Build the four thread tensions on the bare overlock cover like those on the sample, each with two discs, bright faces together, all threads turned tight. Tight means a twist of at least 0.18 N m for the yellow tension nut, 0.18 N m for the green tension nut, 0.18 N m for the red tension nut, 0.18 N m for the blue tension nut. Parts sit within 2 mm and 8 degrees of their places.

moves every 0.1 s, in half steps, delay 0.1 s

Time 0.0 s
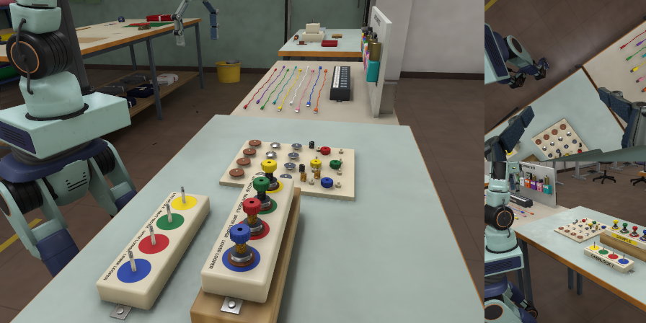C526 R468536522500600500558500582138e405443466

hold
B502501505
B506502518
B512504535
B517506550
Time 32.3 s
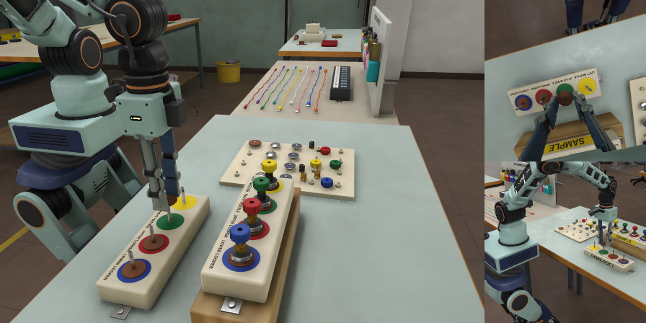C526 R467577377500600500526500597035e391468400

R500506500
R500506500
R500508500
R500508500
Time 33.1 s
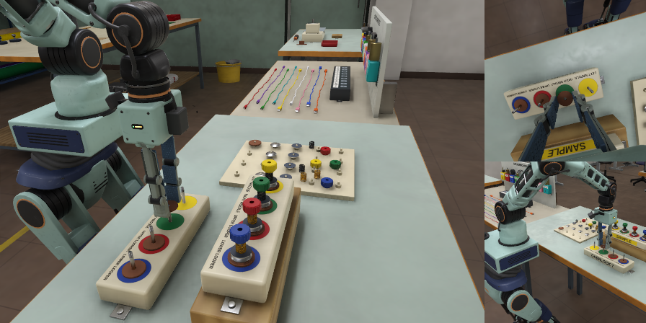C526 R467580377500600500526500597035e392469399

R500508500
R500508500
R500510500
R500512500
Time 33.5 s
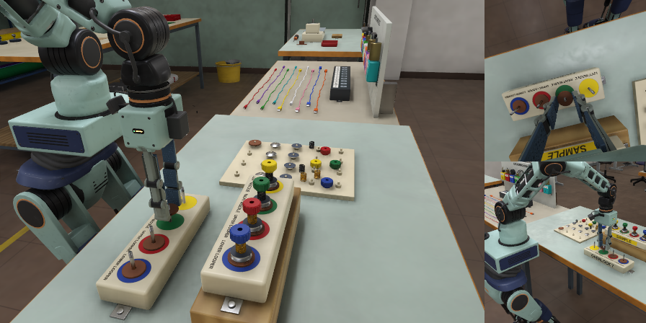C526 R467582377500600500526500597035e392469398

R500510500
R500510500
R500512500
R500512500
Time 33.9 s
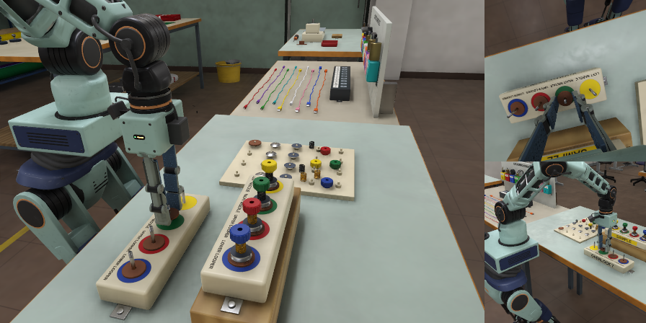C526 R467584377500600500526500597035e393470397

R500510500
R500508500
R500506500
hold
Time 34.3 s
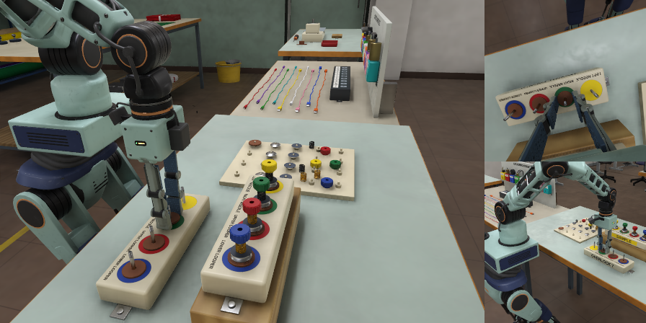C526 R467587377500600500526500597035e393471396

hold
hold
R500500500500500500511
hold
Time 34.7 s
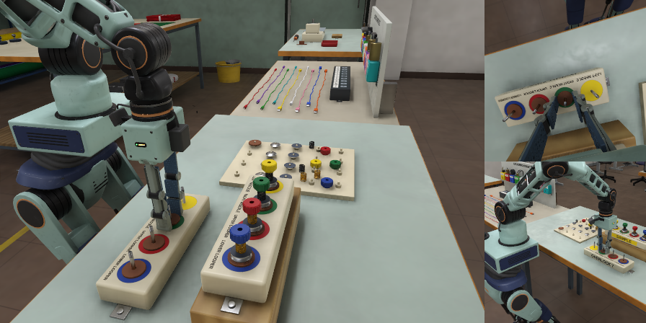C526 R467587377500600500526500597035e394471396

hold
hold
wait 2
R500484500e492498501
R500466502
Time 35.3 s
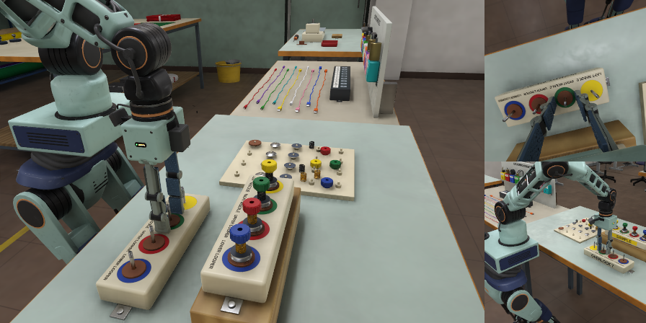C526 R467587377500600500526500597046e394471396

R501450504
R506442511500498500500
R517452538
R528472566500496500500e516480522
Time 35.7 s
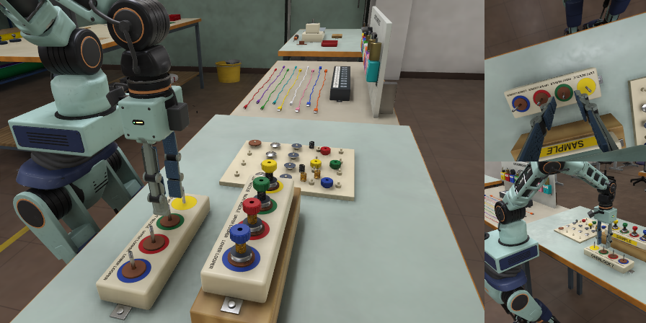C526 R467579378500600500525500597046e391467400

R540486586e527482517
R543492594502496500500
R544498600502494500500
R544500600e548488518
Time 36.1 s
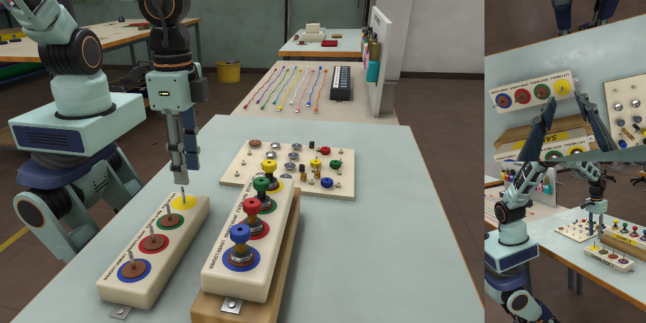C526 R475573396500600500522500597046e397462405

R544502598500496500500e549492514
R544504598502494500500
R544508598502494500500
R544508600502496500500e562500515
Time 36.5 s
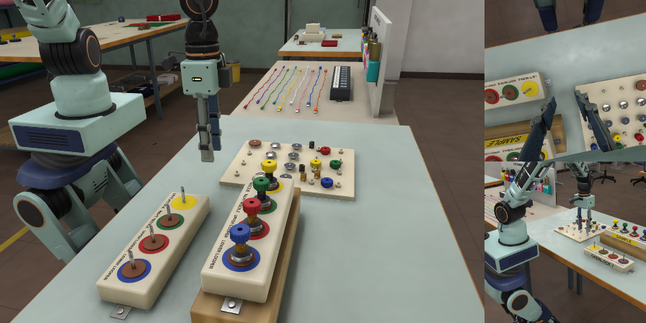C526 R484573418500600500519500598046e408459410

R544510598502496500500e564506515
R544512598502496500500e568508516
R544514600502494500500e573510520
R543516596e573514524
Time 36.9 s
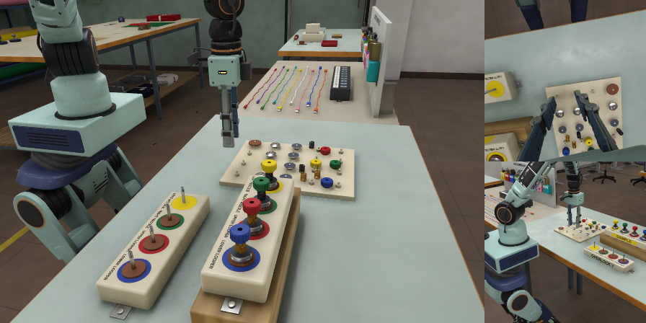C526 R494575440500600500515500599046e424460414

R543520596502496498500e576520527
R543522592500496498500e574522529
R535526581500496500500e568524527
R527530562502496500500
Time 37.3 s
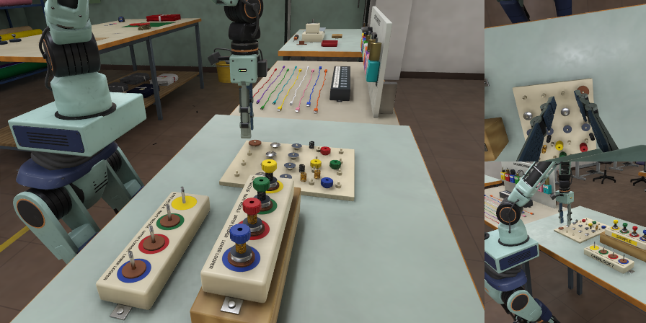C526 R502579458500600500512500599046e441464420

R515530536
R506524513
R501512504
R500504500
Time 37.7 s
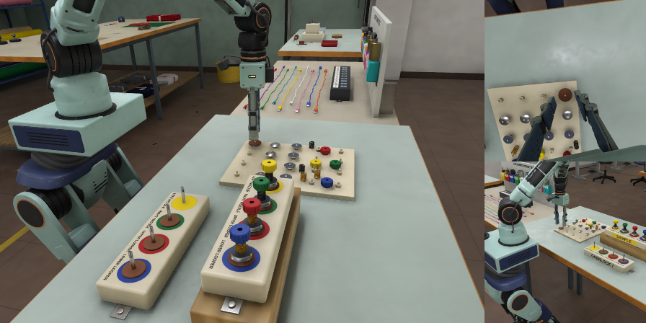C526 R507586470499600500510500599046e450468423

hold
hold
R500508500
R502516500
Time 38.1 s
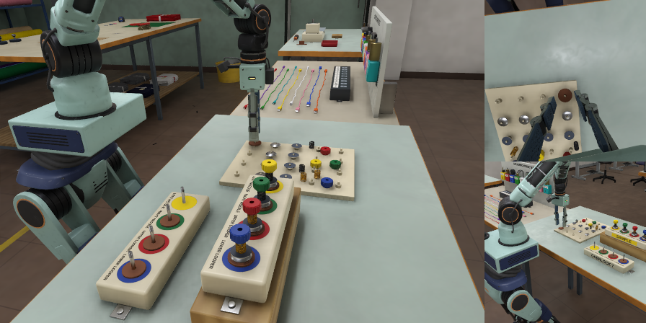C526 R507587470500600500510500599046e450468423

R502522500
R500522498
R498516500
R500508500
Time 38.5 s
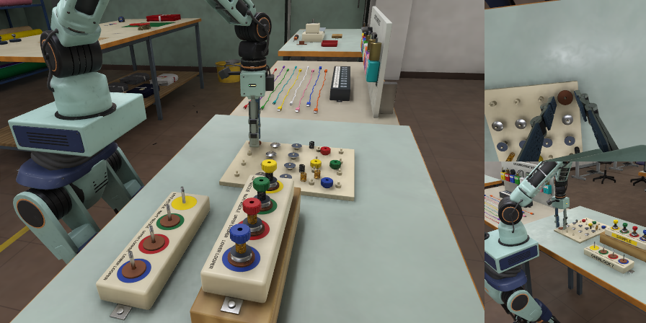C526 R507591470500600500510500599046e452470423

hold
hold
R500500500500500500484
hold
hold
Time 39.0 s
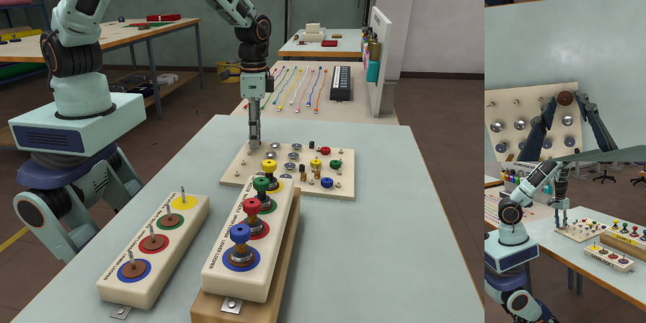C526 R507592470500600500510500599046e453470423

hold
hold
hold
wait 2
R500484500
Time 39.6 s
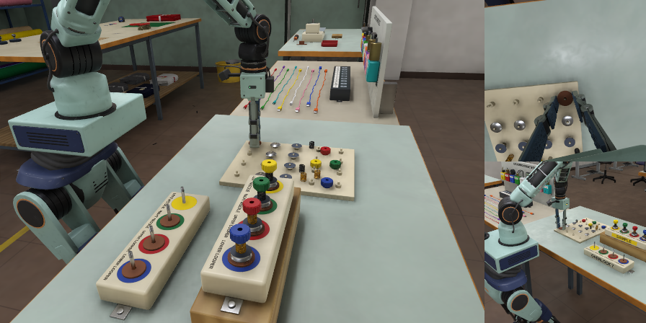C526 R507592470500600500510500599034e453470423

R497468496e481486495
R488458476500502498500e463478486
R477456453500504500500e446472479
R467458429500504500500e428470474
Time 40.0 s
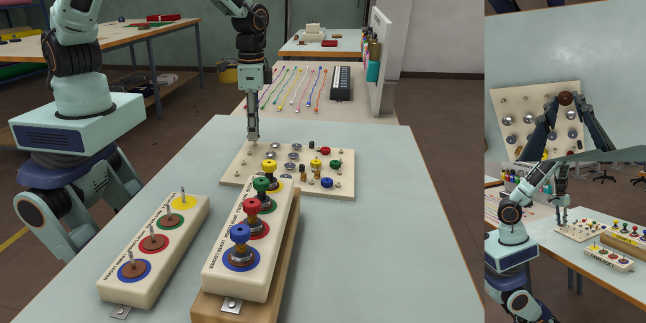C526 R506585466501600500511500599034e448467422

R458466414500504502500e422472471
R455470406500506502500e418476474
R454474403e419480476
R455478404498504500500e423484479
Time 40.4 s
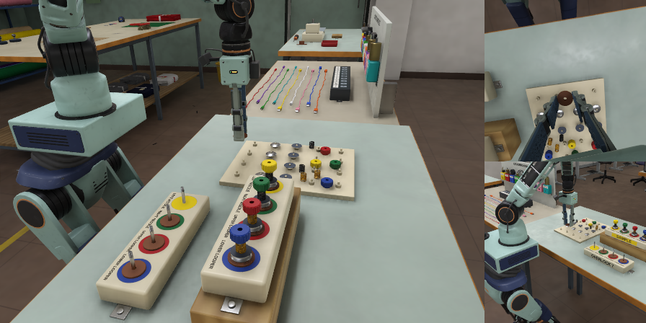C526 R497577447501600501515499599034e431461416

R455482404498506500500e428488482
R452484403498506502500e430492486
R452486403500506502500e433498488
R454488403500506500500e437500487
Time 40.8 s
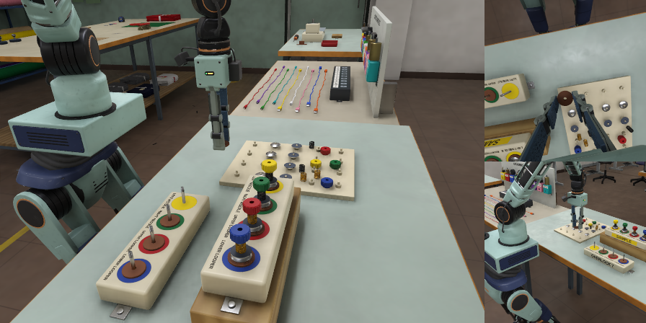C526 R488573429500600500518500598034e413458412

R454492401498506500500e443504486
R452496401498506500500e449508487
R455502404498506502500e455512486
R461508418e467514484
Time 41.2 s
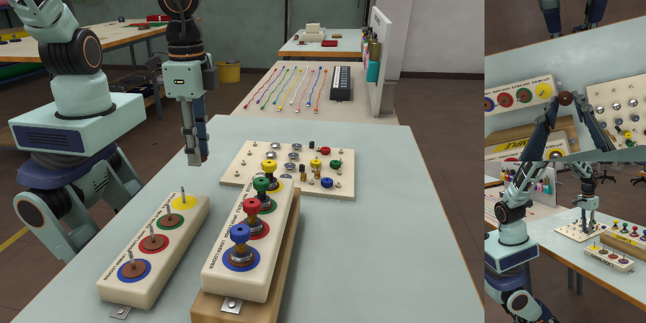C526 R476571404501600501523499597034e400459409

R468516435498504500500e477514484
R481522461
R493524485
R500516498
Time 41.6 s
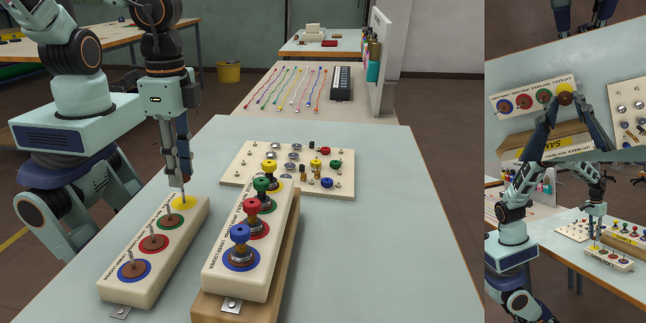C526 R470575392501600501526499597034e394462405

hold
hold
hold
R500502500
R500506500
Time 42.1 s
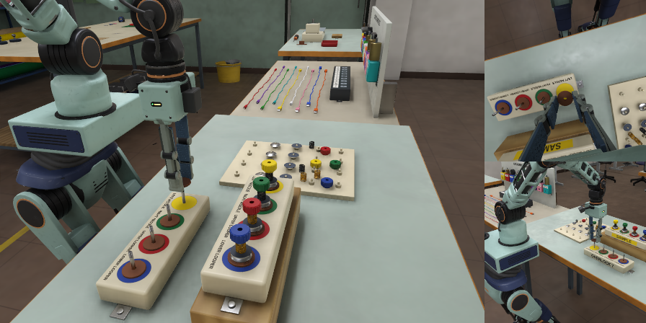C526 R471577392500600500525500597034e395463404

R500508500
R500506500
R500506500
R500506500
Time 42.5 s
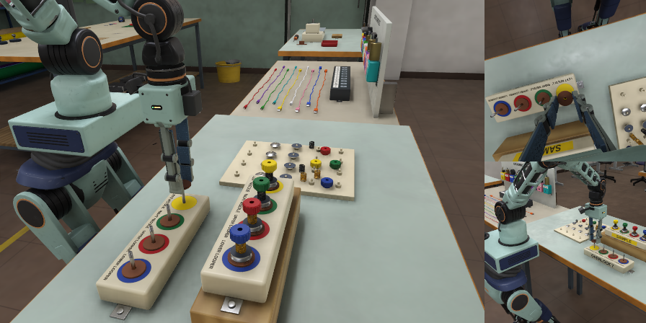C526 R471578392500600500525500597034e395463404

R500506500
R500508500
R500508500
R500506500
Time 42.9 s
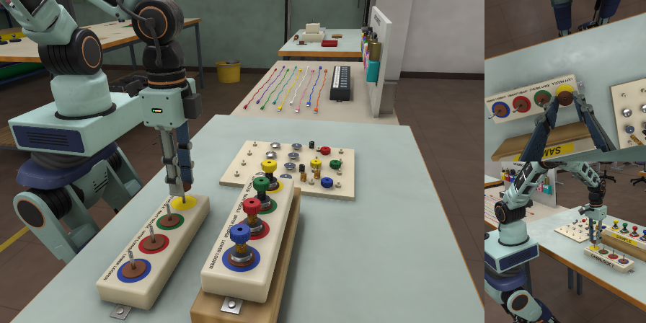C526 R470579392500600500525500597034e396464403

R500506500
R500508500
R500508500
R500510500
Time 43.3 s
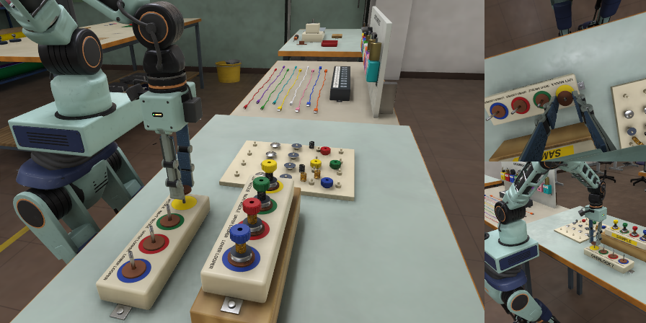C526 R470581392500600500525500597034e396464403

R500510500
R500510500
R500512500
R500512500
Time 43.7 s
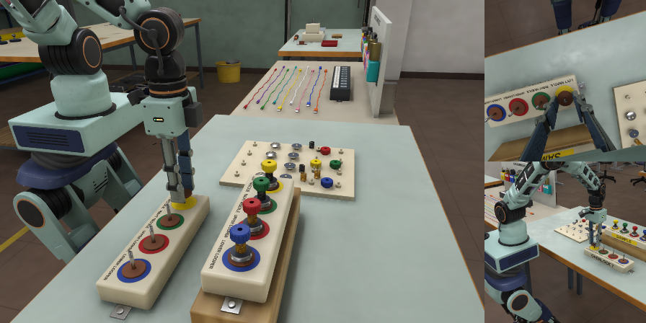C526 R470583392500600500525500597034e397465402

R500510500
R500510500
R500510500
R500510500
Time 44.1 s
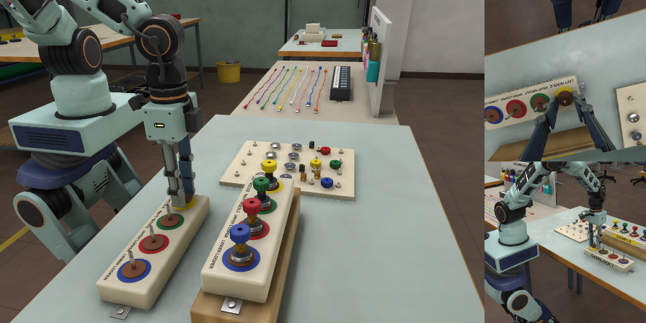C526 R471586392500600500525500597034e398466401

R500506500
hold
hold
R500500500500500500511
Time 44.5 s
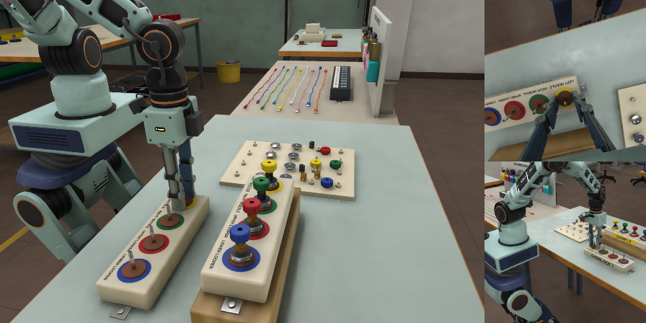C526 R470587392500600500525500597034e398466400

hold
hold
hold
hold
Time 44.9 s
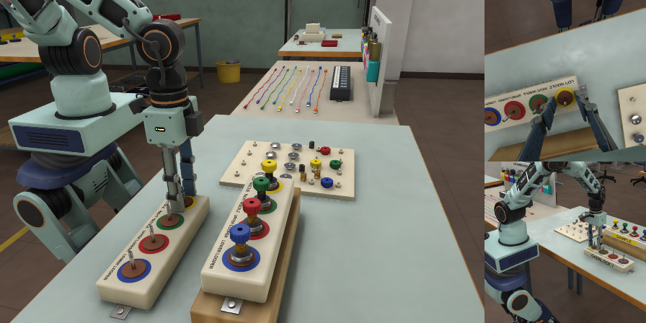C526 R470587392500600500525500597045e398466400

hold
R500486500e492500501
R500470500
R500450502
R507434507
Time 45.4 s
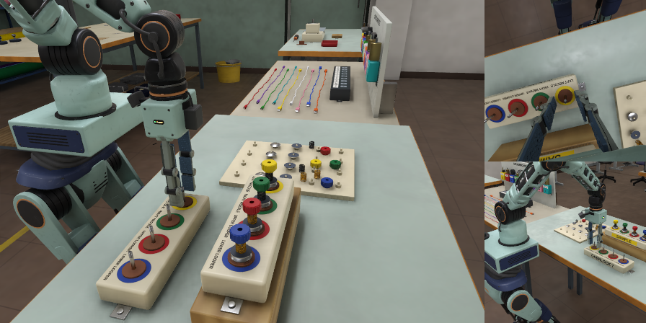C526 R470582392500600500525500597045e397466401

R524436520
R545448535500502502492e523486514
R564462550
R573476558502502500500
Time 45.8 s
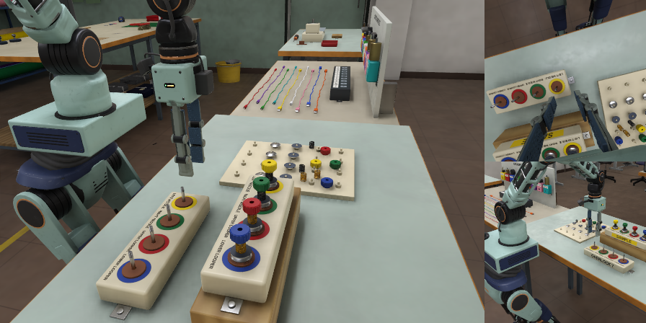C526 R478569398500600500526500596042e398461407

R578488561
R578500563500502500500e571510498
R576514564500504500500e574518495
R574526560e577524497
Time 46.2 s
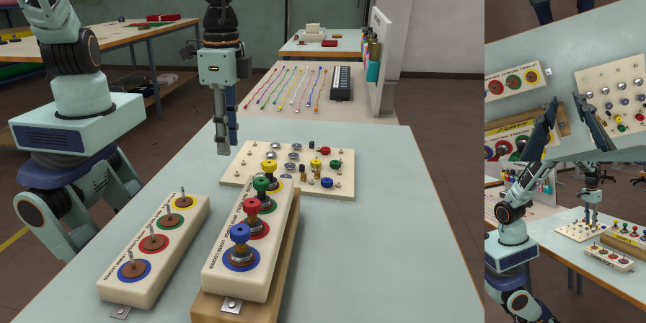C526 R495568412500600500528500596037e412461407

R566540553500502498500e575528497
R557554545
R540562531500502498500
R521558517
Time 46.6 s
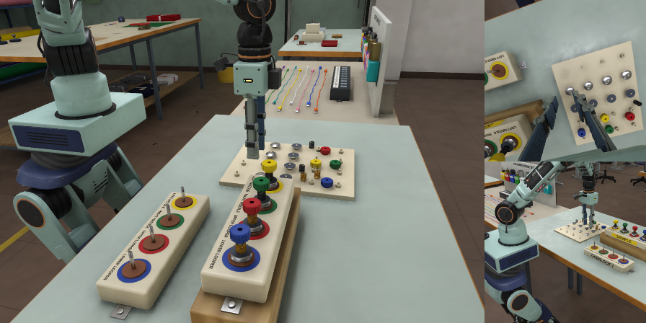C526 R507576422499600500529500596037e429468407

R505542505
R500528502
R500514500
hold
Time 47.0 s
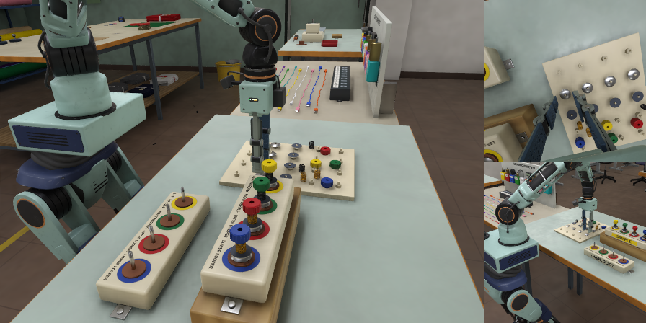C526 R510586424500600500530500595037e436472406

hold
hold
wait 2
R500508500
R498518502
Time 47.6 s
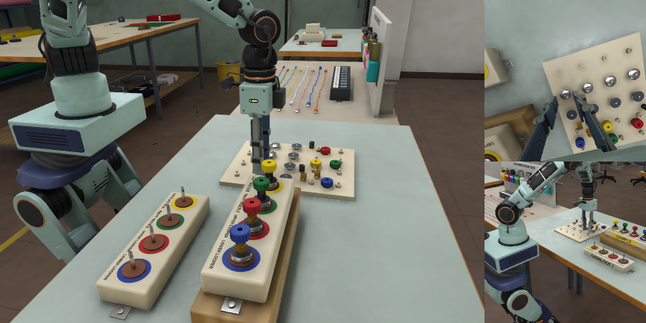C526 R510587424500600500530500595038e436472406

R498524502e506516491
R500524500e506516489
R500518500e505510495
R500510500e504504499
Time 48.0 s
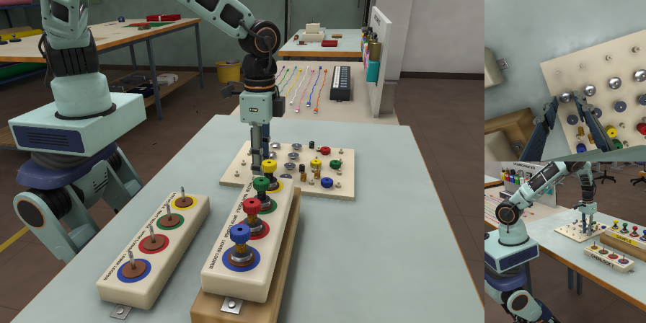C526 R510591424500600500530500595037e437475404

hold
hold
R500500502500500500485
hold
R500500500
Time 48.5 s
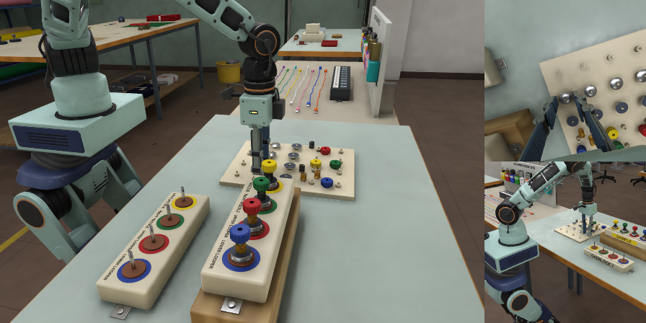C526 R510592424500600500530500595036e438475404

hold
hold
hold
R500486500
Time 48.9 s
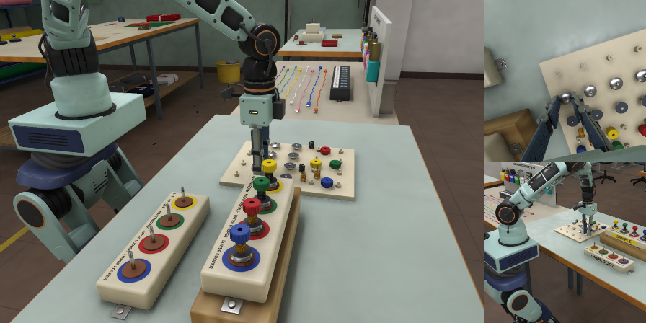C526 R510592424500600500530500595027e438475404

R500468500
R495442495
R491424485
R480418469e448470503
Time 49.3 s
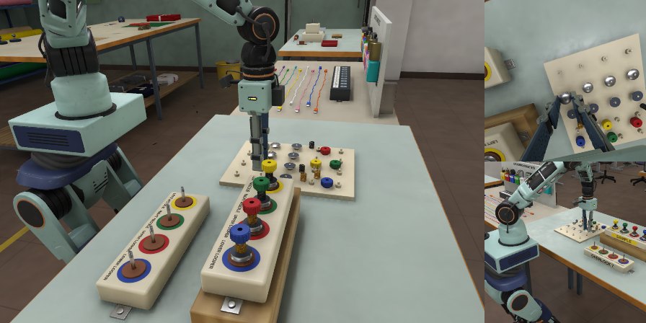C526 R509583423501600499530500595027e434471406

R467424451502498502500
R456436433
R450452424500498502500
R447468420e440488492
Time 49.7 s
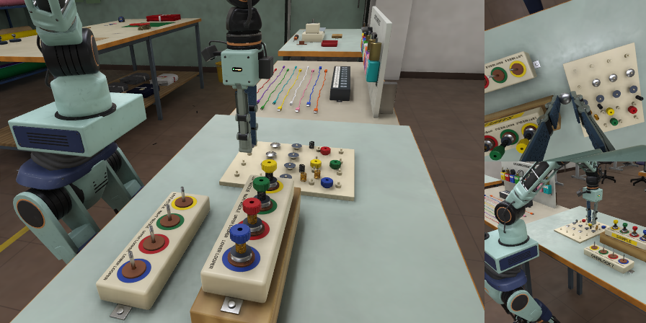C526 R501567412501600501529499596027e421465406

R447480418e441496488
R442488413500498500500e445500487
R442494415e449504487
R444498414e453510486
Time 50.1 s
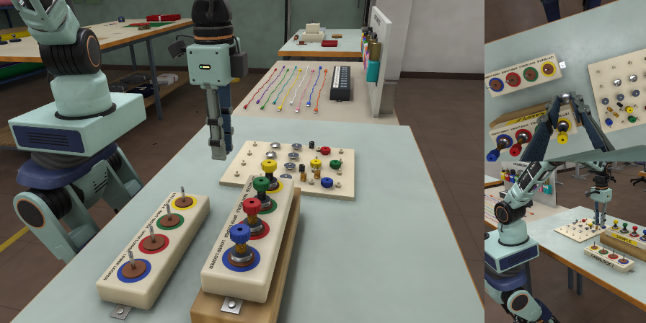C526 R491563396500600501528499596027e408463404

R444504414e459514485
R442510415498498502500e462516482
R444512414e464518482
R444516416e466522480
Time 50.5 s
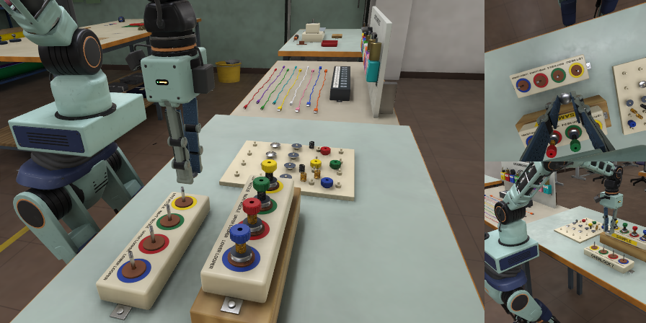C526 R477564374500600501526499596027e398466401

R445520418e468524479
R447528420498498500500
R450532424
R458534436
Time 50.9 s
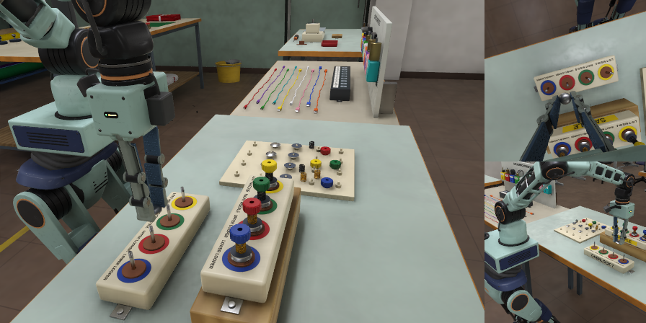C526 R465570356500600501525499597027e391472396

R467534451
R481530473
R494524491e494516489
R500512500e497510492
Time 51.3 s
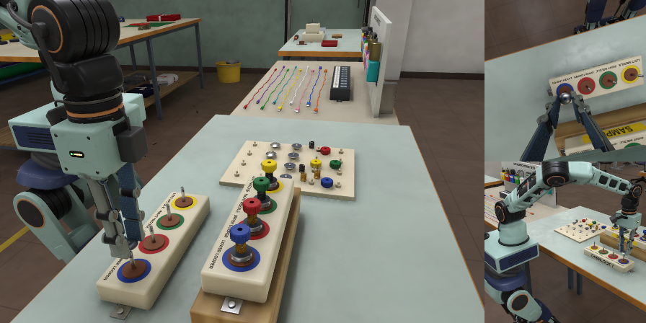C526 R459576347500600500525500597027e388477392

R500504500e500502498
hold
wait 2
R500502502
R500506502
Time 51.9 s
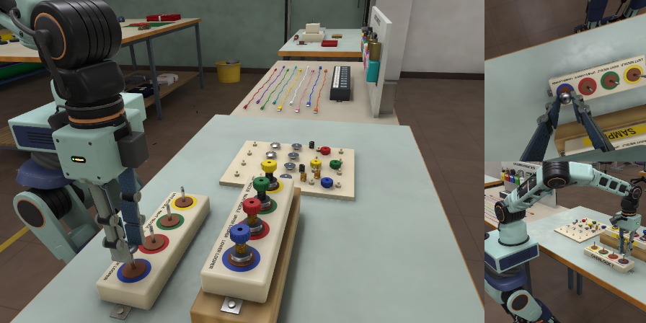C526 R459578347500600500525500597027e388479391

R500508500
R502508500
R502506500
R500506500
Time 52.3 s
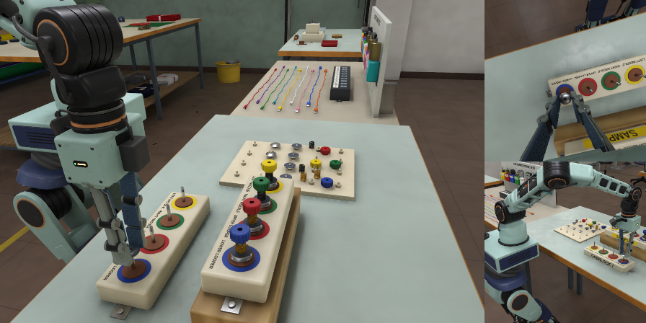C526 R459579347500600500525500597027e388479391

R498506500
R500508500
R500508500
R500506500
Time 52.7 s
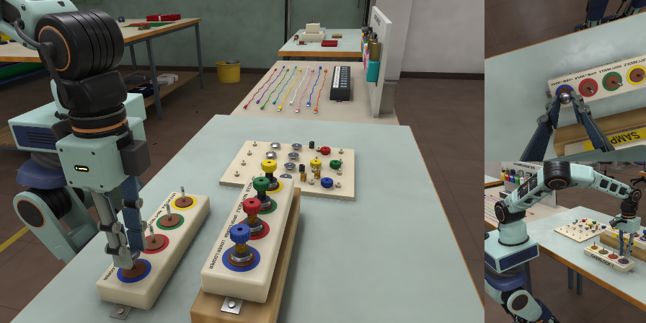C526 R459581347500600500525500597027e388480390

R500506500
R500506500
R500508500
R500510500
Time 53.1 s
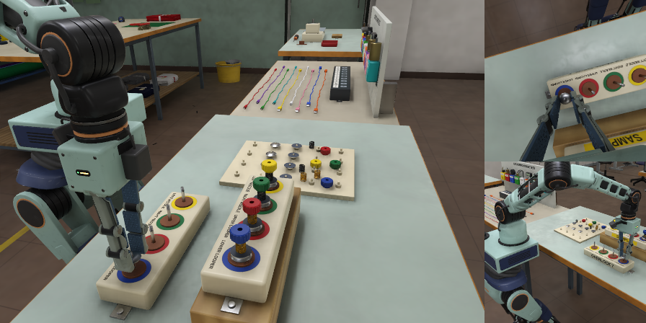C526 R459582347500600500525500597027e388480390

R500512500
R500512500
R500510500
R500508500
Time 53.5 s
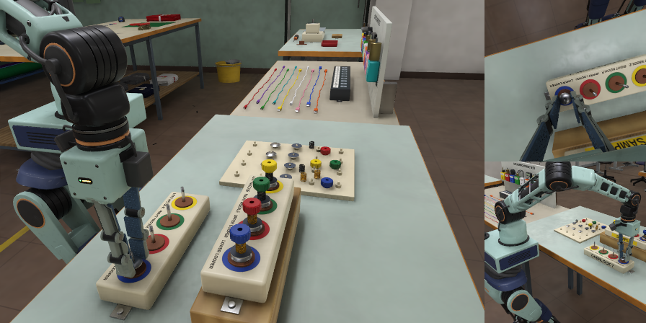C526 R459585347500600500525500597027e389481389

R500506500
R500504500
hold
hold
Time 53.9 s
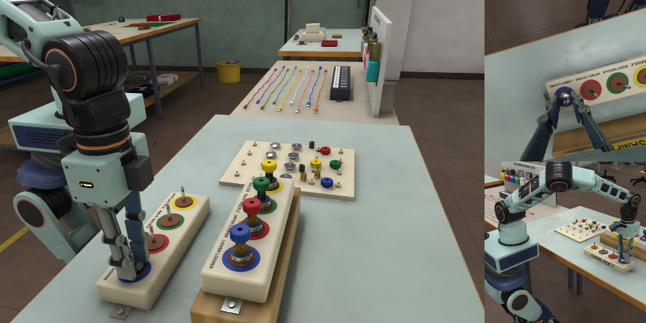C526 R459586347500600500525500597027e389482389

hold
R500500500500500500510
R500500500500500500509
hold
hold
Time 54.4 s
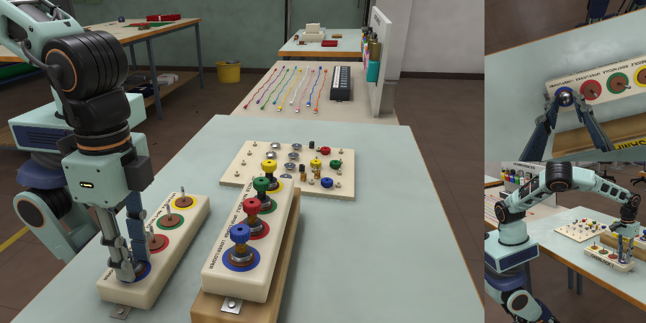C526 R459586347500600500525500597036e389482389

hold
hold
R500486500
R500468500
R503448504e492482514
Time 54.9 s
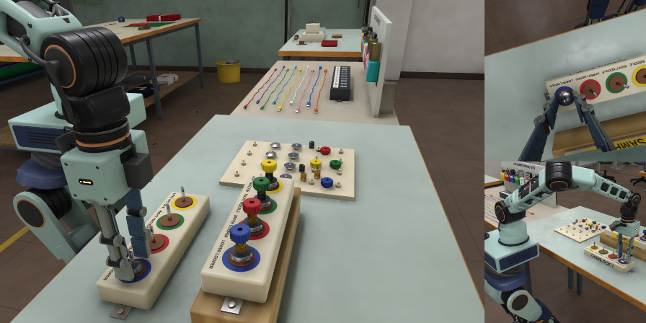C526 R459584347500600500525500597036e389481389

R508438513
R523444537
R538456564
R549466581
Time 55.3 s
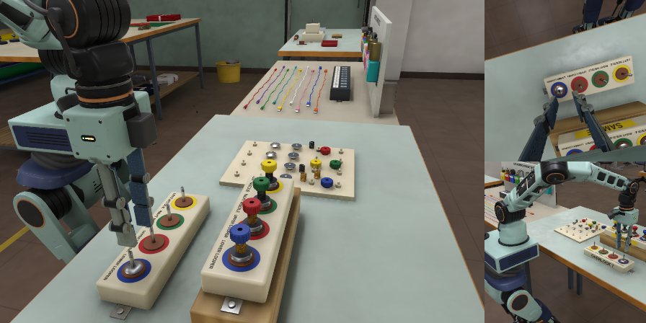C526 R462572353500600500526500597036e389475393

R552476586e524474522
R557484589502498500500
R554488588
R555492590
